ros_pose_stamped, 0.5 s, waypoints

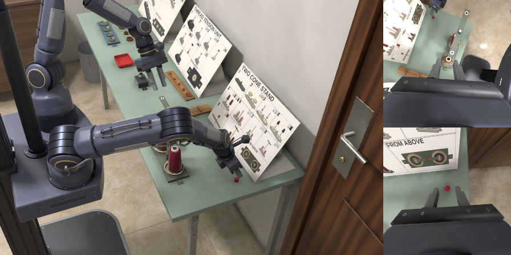R 647 -227 68, 44 1 -90, 2 -100 0, 42. L 449 77 308, 14 -50 -85, -96 -27 0, 29. Base. Camera 15 -1174 1302, 31 67 -67, 92 -39 4
right_pose: {position: {x: 0.6469, y: -0.2274, z: 0.0675}, orientation: {x: -0.975, y: -0.008, z: -0.223, w: 0.003}}
right_gripper: {position: 0.0415}
left_pose: {position: {x: 0.4492, y: 0.0769, z: 0.3082}, orientation: {x: 0.767, y: -0.582, z: 0.217, w: 0.162}}
left_gripper: {position: 0.0294}
base: {forward: 0.0000, left: 0.0000, turn_left: 0.000}

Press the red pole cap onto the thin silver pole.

right_pose: {position: {x: 0.6510, y: -0.2267, z: 0.0559}, orientation: {x: -0.974, y: -0.006, z: -0.226, w: 0.003}}
left_pose: {position: {x: 0.4495, y: 0.1663, z: 0.2666}, orientation: {x: 0.814, y: -0.515, z: 0.229, w: 0.142}}
base: {forward: 0.0003, left: -0.0005, turn_left: 0.000}
